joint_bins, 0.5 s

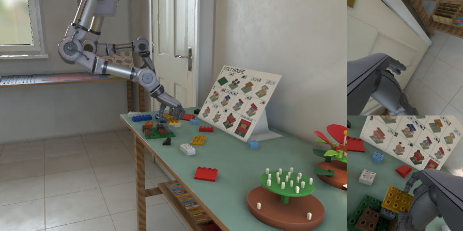R joints -29 18 104 12 -38 9, 308 -361 57, 0 1 -100, 100 -2 0, 25, tips 15 20 109, 23 75 110, 5 45 63, -12 43 56, -28 40 51. L joints -29 11 126 -4 -89 -1, 217 359 152, -47 26 -85, -88 -3 48, 96, tips 15 12 123, 26 -105 124, 5 -106 125, -16 -106 122, -39 -101 104. Torso joints 576. Base. Camera 148 -1627 428, 13 96 -26, 99 -13 0

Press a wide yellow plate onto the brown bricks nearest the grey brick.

128 127 128 128 128 128 27 128 128 128 128 128 128 128 128 128 128 128 128 128 128 128 128 129 128 128 128 128 255 128 128 128 128 128 128 128 128 128 128 128 128 128 128 128 128 83 138 128
